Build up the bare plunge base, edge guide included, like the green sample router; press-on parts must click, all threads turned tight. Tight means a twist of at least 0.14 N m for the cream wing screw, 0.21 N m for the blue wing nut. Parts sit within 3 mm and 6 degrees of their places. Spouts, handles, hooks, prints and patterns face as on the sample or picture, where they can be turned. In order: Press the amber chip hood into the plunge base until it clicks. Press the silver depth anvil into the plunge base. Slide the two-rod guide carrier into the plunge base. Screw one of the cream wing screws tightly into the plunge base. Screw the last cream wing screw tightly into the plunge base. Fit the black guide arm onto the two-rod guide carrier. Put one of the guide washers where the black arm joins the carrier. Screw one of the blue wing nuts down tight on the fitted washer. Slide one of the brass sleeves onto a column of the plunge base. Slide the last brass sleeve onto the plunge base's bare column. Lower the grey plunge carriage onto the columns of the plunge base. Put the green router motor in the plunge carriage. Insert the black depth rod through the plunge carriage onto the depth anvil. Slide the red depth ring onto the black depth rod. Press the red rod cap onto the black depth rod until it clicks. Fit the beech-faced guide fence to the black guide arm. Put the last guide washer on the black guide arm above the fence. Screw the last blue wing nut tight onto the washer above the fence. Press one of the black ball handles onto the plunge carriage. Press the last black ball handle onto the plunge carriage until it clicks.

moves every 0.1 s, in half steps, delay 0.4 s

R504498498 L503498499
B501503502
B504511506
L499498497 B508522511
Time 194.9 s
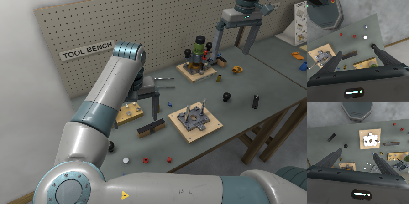C545 R576604418500600500404500474128e659550405 L485635361500600500404500474128e469580279

B512534517
B515543523
R492500497 B518550526
B519555529
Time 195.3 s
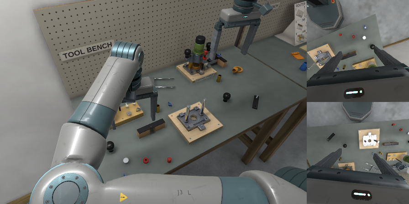C545 R570603417499600500404499472128e652550405 L480634359500600500404500472128e465580276

B520558530
B520559531
B519557530
B517553528
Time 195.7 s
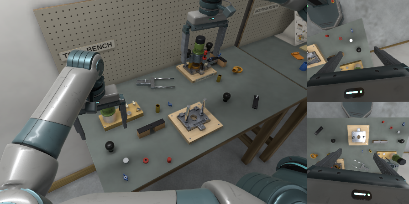C545 R536604413500600500406500465128e620550407 L451635348500600500406500465128e443580264

B516546525
B513538520
B510528515
B506517509
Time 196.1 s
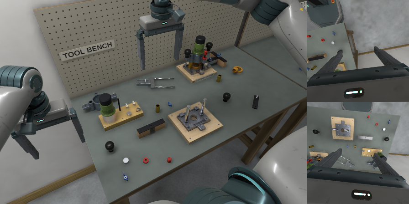C545 R499604404501600500410500457128e584550407 L420635332501600500410501457128e420580248

hold
hold
hold
hold
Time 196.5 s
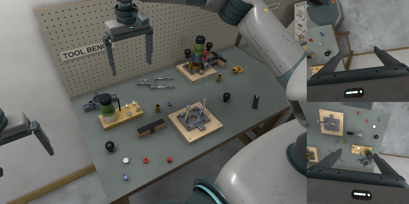C545 R480604399501600500412501453128e567550405 L405635323501600500412501453128e409580240

hold
hold
hold
hold
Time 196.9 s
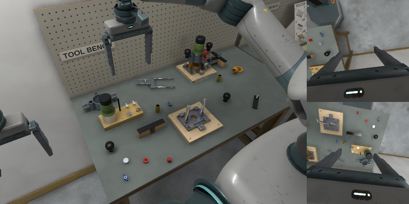C545 R481603399500600500412500452128e565550405 L406634323500600500412500453128e408580239

hold
hold
hold
hold
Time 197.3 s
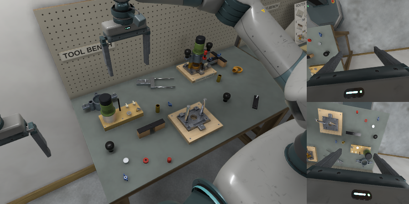C545 R480604398500600500412500452128e564550405 L404635323500600500412500452128e408580239

hold
R518496508500504500460
R535498520500508500460
R559504538500514500460
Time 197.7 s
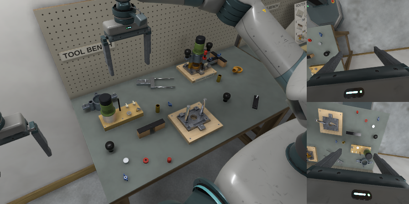C545 R480604399500600500412500452128e564550405 L405635323500600500412500452128e408580239

R579514550500518500460
R597524563500522500471
R606532568500524500500
R612536571500526500500e607518548
